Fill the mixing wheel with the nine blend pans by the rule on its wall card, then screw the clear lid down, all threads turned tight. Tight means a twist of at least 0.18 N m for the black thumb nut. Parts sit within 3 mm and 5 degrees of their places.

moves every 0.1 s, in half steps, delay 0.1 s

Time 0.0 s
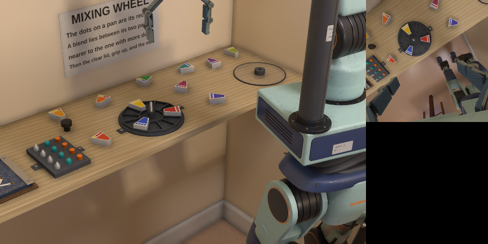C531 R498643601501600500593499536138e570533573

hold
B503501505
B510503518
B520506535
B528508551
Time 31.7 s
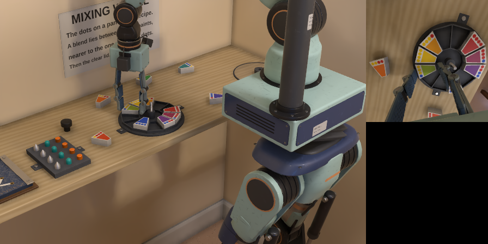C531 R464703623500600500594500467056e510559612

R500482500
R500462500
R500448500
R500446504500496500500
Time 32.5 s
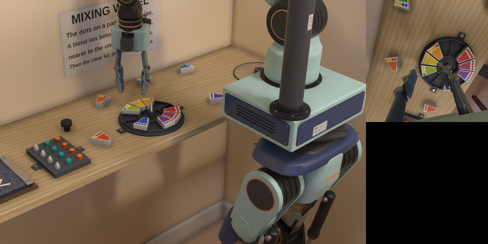C531 R465691630500600500599500485056e518553613

R524500630500414500500e554538591
R524502632502410500500e553542583
R523514624502412500500
R522524612502422500500
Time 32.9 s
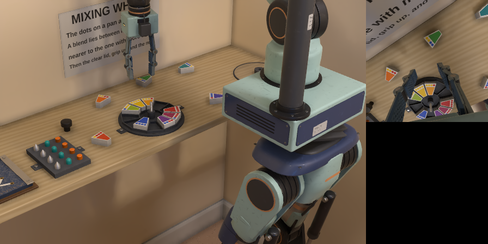C531 R470692658500600500587500548056e529561631

R515528583502444500500
R510526551502464500500
R504516522502482500500
R501506506
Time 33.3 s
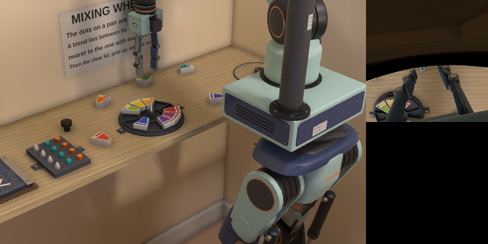C531 R473697673500600500565500576056e534572642

hold
hold
R498502500
R494508503500502500500
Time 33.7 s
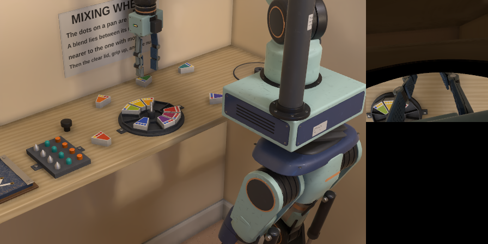C531 R473698674500600500563499578056e534573643

R494516505
R496522504
R498524502
R498522500
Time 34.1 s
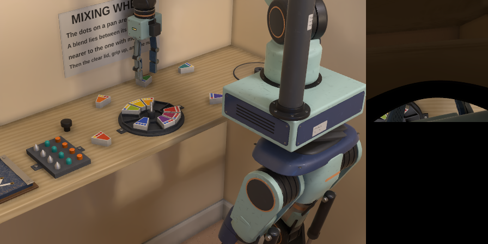C531 R472702675501600500563500577056e532575644

R500518500
R500512500
R500506500
R500504500500500500485
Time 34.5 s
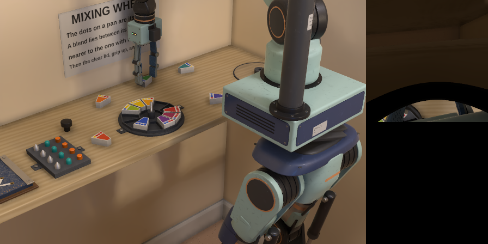C531 R472705675500600500563500577056e531577645

hold
hold
hold
R500496500
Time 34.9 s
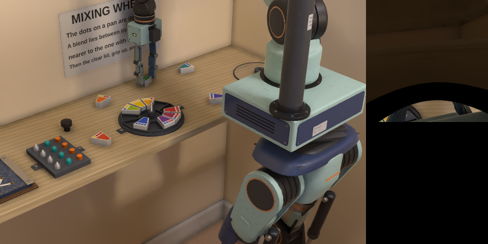C531 R472705675500600500563500577046e531578645

R500480500500500500491
R500460500
R500436500e523466489
R500424498500502500500
